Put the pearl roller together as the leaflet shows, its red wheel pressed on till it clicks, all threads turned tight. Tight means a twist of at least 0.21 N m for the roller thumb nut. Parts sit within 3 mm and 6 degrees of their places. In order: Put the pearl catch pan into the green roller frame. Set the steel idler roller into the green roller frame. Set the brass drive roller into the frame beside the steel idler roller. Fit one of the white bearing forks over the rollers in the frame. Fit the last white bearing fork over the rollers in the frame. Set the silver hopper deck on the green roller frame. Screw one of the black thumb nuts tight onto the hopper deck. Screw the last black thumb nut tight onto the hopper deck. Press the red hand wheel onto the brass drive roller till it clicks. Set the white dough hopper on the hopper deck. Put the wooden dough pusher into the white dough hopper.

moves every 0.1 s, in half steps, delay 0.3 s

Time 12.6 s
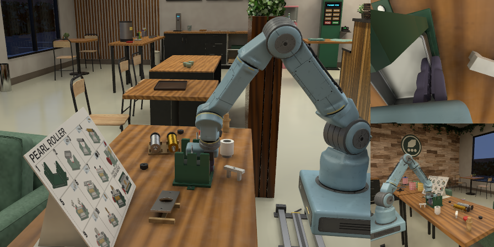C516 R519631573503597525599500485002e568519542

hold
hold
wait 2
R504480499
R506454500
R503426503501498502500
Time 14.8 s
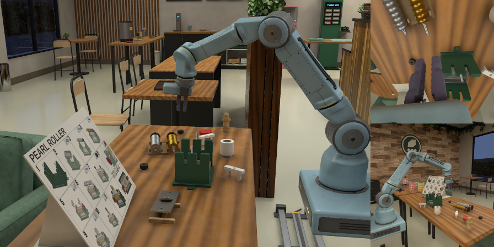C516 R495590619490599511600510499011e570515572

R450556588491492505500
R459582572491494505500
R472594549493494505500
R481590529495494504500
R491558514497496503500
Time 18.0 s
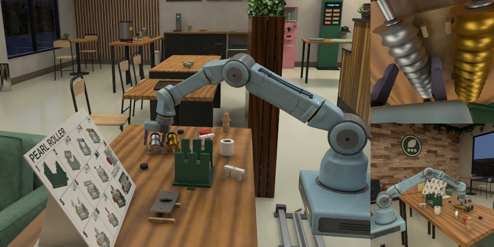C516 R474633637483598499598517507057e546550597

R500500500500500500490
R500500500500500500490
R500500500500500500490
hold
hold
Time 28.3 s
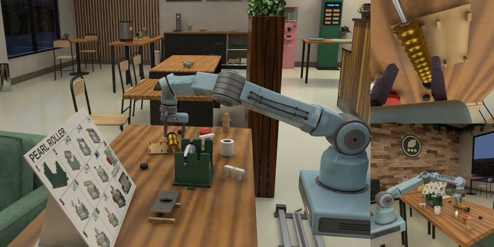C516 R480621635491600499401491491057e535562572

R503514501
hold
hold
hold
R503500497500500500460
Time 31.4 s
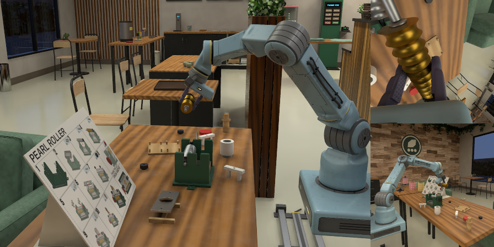C516 R496578596445584504416445504038e569522531

R534558416500506523500e543538411
R522588445501506519500
R511600472501506515500
R505584492502504510500
R503552501
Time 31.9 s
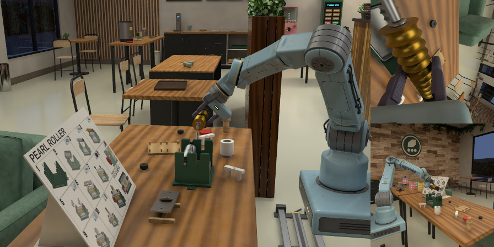C516 R506587572428569510432428509038e588524506

R501520502
hold
hold
hold
hold
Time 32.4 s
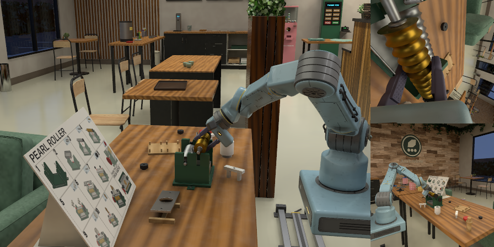C516 R507603570424564512436423509038e580538497

R499498498
R497500497502498499500
R494502496502496499500
R495504498
R499506498500498500500
R500508500
R501510502
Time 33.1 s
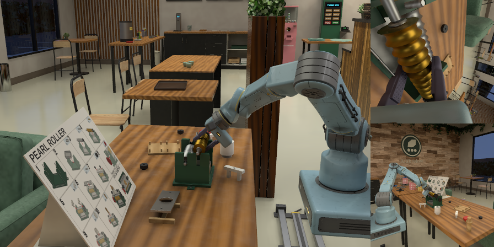C516 R505603569424564511436424508038e579538497

R502510499
R502508499
R502508499
R500508500
R500508500
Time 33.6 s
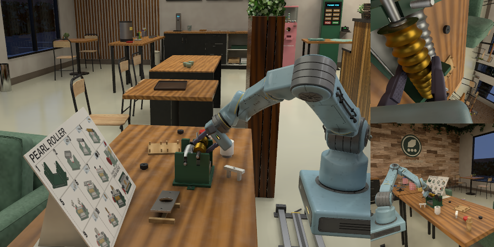C516 R505606569424564510436424507038e577541496

R500508500
R502510499
R502510499
R503508501
R503508501
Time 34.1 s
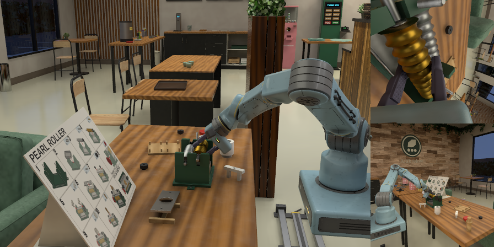C516 R505609569424564510436424507038e576543496

R502508499
R500508500
R500508500
R500508500
R502508499
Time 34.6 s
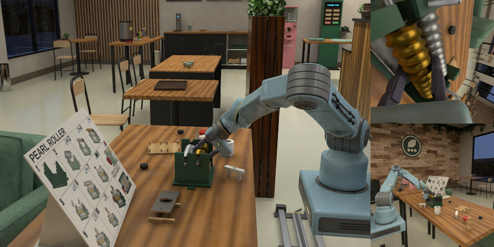C516 R505612569424564510436424507038e574545495

R502508499
hold
hold
R500498500
hold
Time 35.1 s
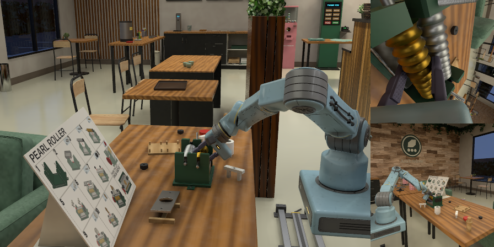C516 R505614569424564510436424507038e573548495

hold
hold
R500500500500500500511
hold
hold
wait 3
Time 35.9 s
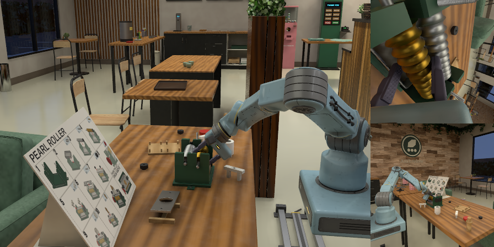C516 R505614569424564510436424507049e573548495

R513488499
R526474496500502500503
R541470495495512498500
R546474497489526494500
R540488499484540491500
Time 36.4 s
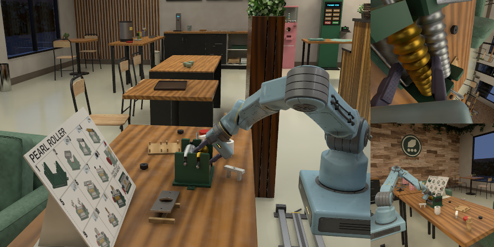C516 R506613569424565510436424507049e574547495

R534500500480548488500
R528506500480550488500e542458509
R526504501481546490500
R523504500482544492500
R521504498484540491500e519472516
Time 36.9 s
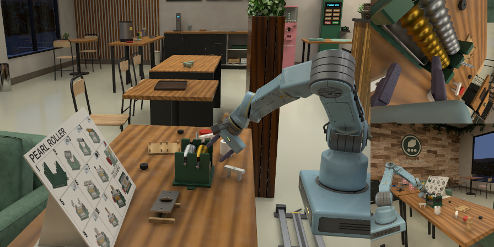C516 R518609568435572523437432538052e587537492

R522504500484538491500e509502495
R525506499482542492500e501524476
R526506496480548493500e498532473
R529506497477552496500e495530476
R530506499477552500500e494528479
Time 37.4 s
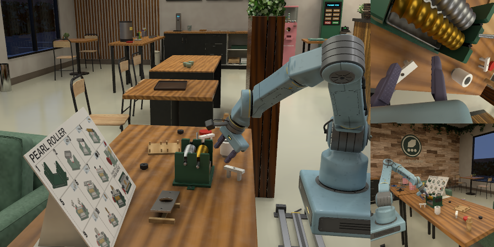C516 R524610568453582532453446570052e594529496

R529506497476554505500
R528506496475556507500
R528504496474554510500
R526504496477554513500
R526506496479552512500
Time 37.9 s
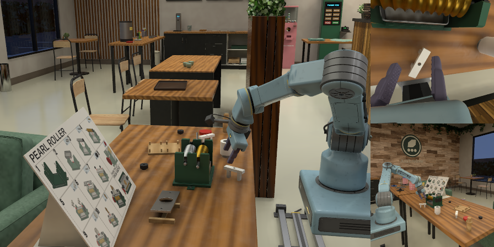C516 R532612567469590531493465593052e593537489

R526506494476552511500
R526506496476554511500
R526504496479552512500
R519504495484538508500
hold
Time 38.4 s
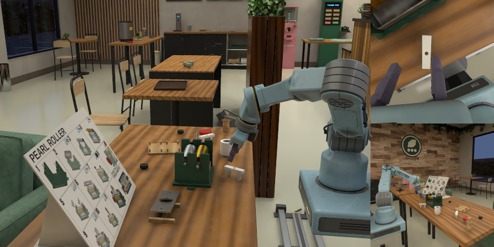C516 R539613566473593524544489589052e592542486

R501500502498504501500
hold
R500500500
hold
hold
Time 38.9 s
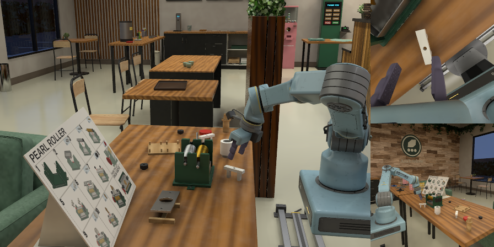C516 R542613566473594521563500578052e592544485

R496518501500498500500
R491546504500494500500
R489560504
R491554504
R492542501
R492530501
R493518498
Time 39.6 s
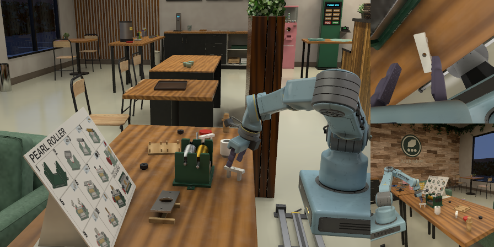C516 R541622566473594521561500579052e586548485

hold
hold
R500500500500500500460
R500500500500498500460
R499502498501498502460
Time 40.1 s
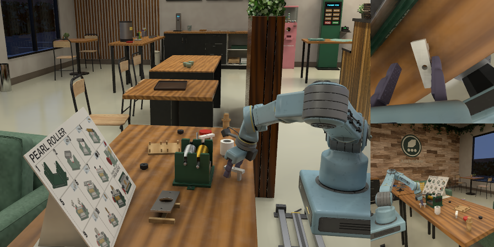C516 R539629566473594521561500580052e582554484

R499502498501500502460
hold
hold
R498470501
R498438501500498500500
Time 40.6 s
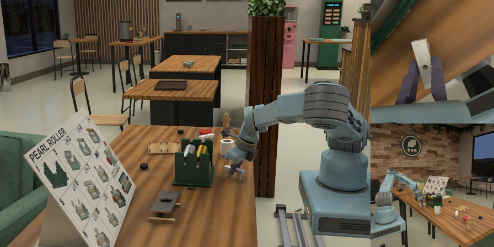C516 R539630566472594521560500580017e582555484

R496414500500492500500
R490400497500486500500
R490392497500482500500
R489390498500482500500
R479390495500480500500
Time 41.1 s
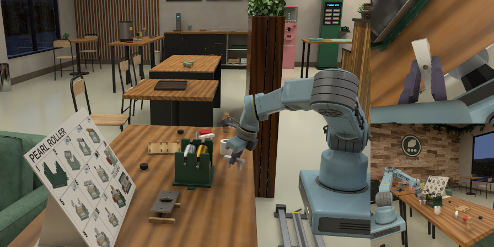C516 R538618566471594520558500582017e588545486

R466398490500478500500
R442420482500478500500
R415444473500478500500
R400476468500478500500
R396502465501478502500
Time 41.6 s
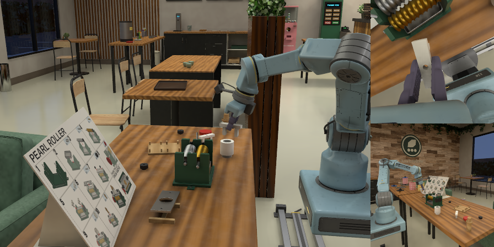C516 R534588564468594515542500591017e601527494

R409540469499478503500
R425570473499478503500
R455580483501482502500
R479572491501486502500
R492546497
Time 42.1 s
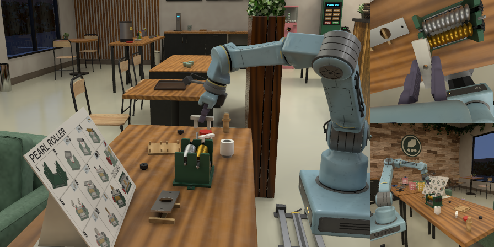C516 R509584556466594508523500597017e589528500

R498516501
hold
hold
hold
R502504499
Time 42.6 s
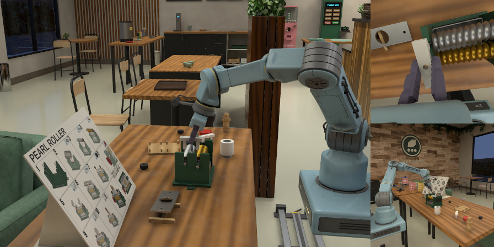C516 R503598554464593505513500599017e582533500

R502508499497498499500
R502510499495498498500
R501510502493500498500
R500510500
R502510499
R502510499
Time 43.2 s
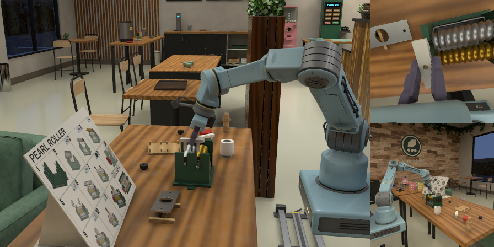C516 R503600553465594503512501599017e581533500

R500510500
R500510500
R500510500
R500510500
R500510500
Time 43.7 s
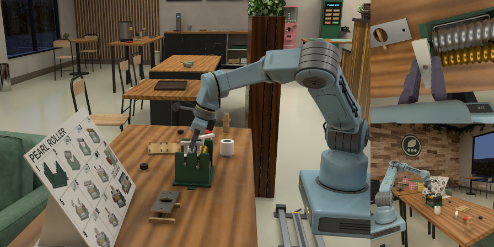C516 R503602554465594501512503599017e580533501

R500510500
R500510500
R500510500
R502510499
R500510500
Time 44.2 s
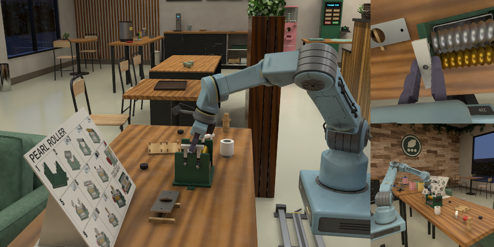C516 R503605554465594501512503599017e579535500

R500510500
R501510502
R501510502
R500508500
hold
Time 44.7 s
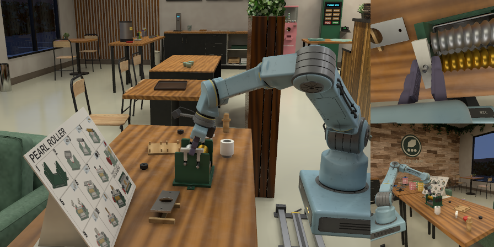C516 R503608553465594501512503599017e578536500

hold
R500500500
hold
hold
hold
R500500500500500500510
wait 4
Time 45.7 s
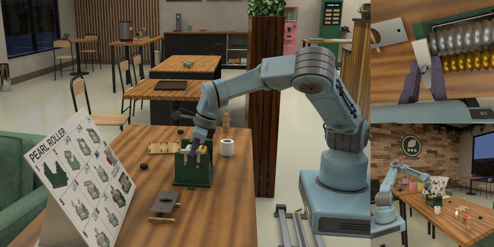C516 R503609554465594501512503599018e578536500

hold
R503484503500500500525
R509464507
R516442520498498501500
R517434534499494503500
R520454567500488504500
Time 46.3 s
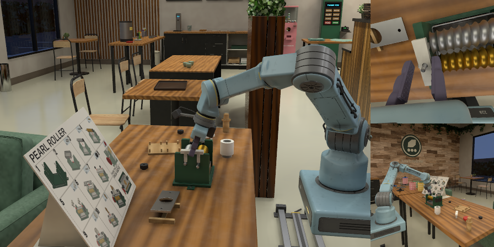C516 R503607554465594501512503599034e578535500

R520482597501482508500
R517498611501480508500
R520500612501480508500
R518500613500482511500
R519500611498482511500
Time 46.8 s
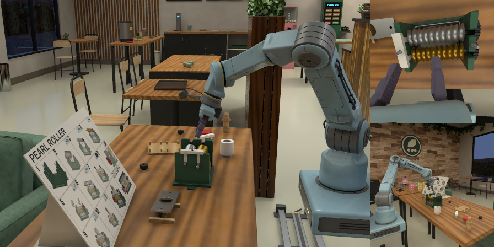C516 R508596569461592498504504600052e581522514

R518498607499480509500
R518498607499480509500e474492600
R518498607497482510500e473500598
R518498607498482511500e474506600
R516504609500482511500e469518598
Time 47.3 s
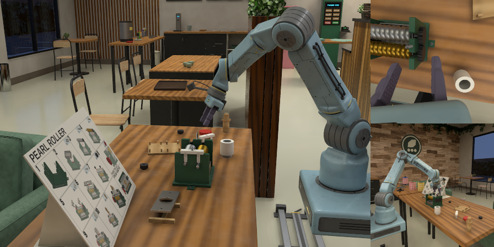C516 R514595603454588490483503599052e575513543

R516512609499482509500e469528602
R517524605497480510500e473534609
R519534606498480511500
R517546601497480510500
R515556595497482510500
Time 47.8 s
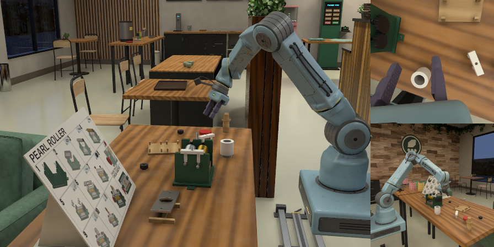C516 R518597629449584481468502595052e568517570

R517560588497484510500
R516556580497484510500
R509536552498488505500
R503516520
hold
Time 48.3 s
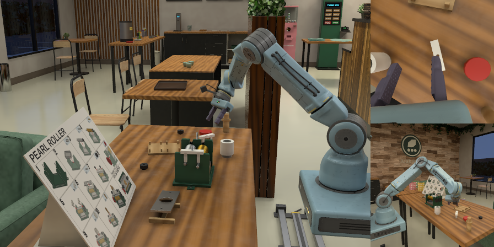C516 R523612658446578468450501586052e563530601

R500500500
hold
hold
R487526488501498502500
R475550480501496502500
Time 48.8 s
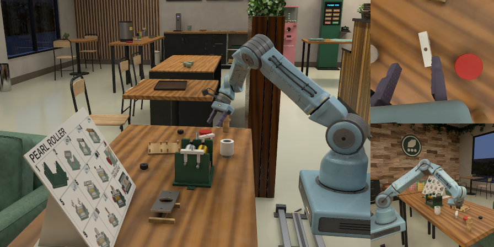C516 R524615663446577465446501584052e563536610

R475556480
R483548483
R489536487
R492524490
R498512494
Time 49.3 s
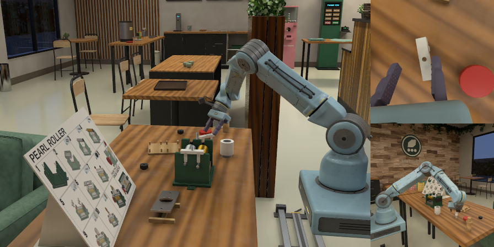C516 R520625660446577465445500583052e560540610

hold
hold
R500500500
Re494504496
hold
hold
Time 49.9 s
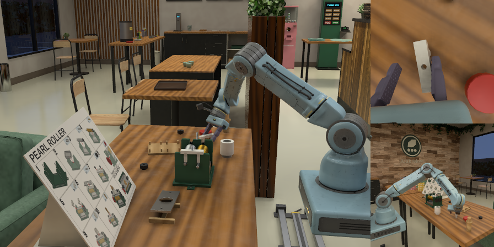C516 R519629658446576465445500583052e557543609

R502502499503498501460
R504502499503498501460
R503500497502500499460
R502500499500500500462
hold
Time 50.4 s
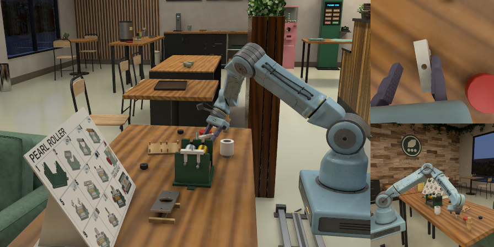C516 R519630657446577465444499583044e556543609

hold
hold
hold
R499470496500502500500
R496436491500506500500
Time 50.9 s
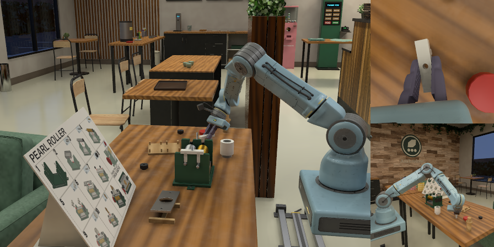C516 R519629657446577465444499583017e557543609

R496412472500512500500
R491406454500520500500
R488402440500526500500
R487406434500528500500e527432397
R486422424498530501500
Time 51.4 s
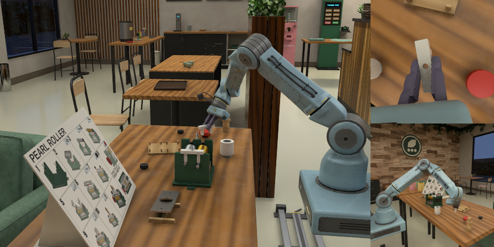C516 R518615653444577469450499587017e560535603

R483440412498530501500
R481460400500528500500e557444403
R482480391499528498500e581438426
R484496391499528498500e580448439
R481504389500526500500
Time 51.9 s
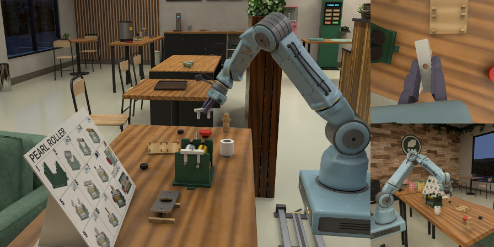C516 R514594632437576484475499597017e568517575

R480516388500526500500
R483524395500528500500
R486528409500524500500
R488528425500518500500
R494518455500512500500
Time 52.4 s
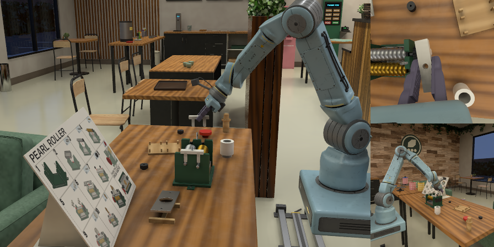C516 R509594602435576500501501600017e585506555

R498508484
hold
R498500501
hold
hold
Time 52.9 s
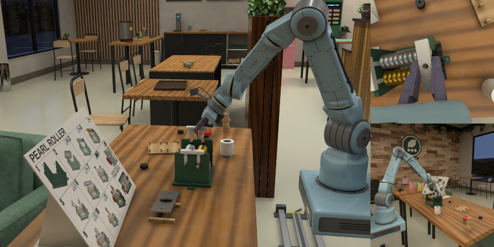C516 R506599588435576508514501599017e586507544

R501500502
R501502504504500499500
R505504507508500499500
R505508507506502500500
R502508506504502499500
R501510502
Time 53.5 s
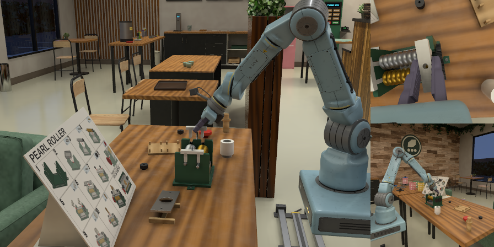C516 R506599589435576508513501599017e586507544

R500510500
R500510500
R500510500
R500510500
R500512500
